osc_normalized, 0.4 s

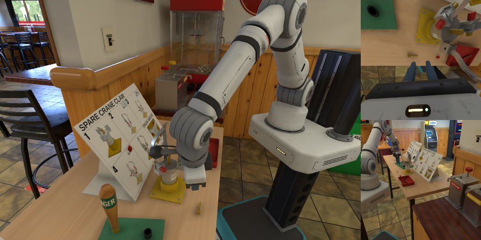R 580 198 1021, -19 -26 -95, -25 -92 30, 26. Base. Camera 751 558 1423, -29 -84 -46, -95 32 1

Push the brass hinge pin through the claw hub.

[-0.010, 0.028, -0.087, 0.201, 0.020, 0.402, 0.53, 0.000, 0.000, 0.000]
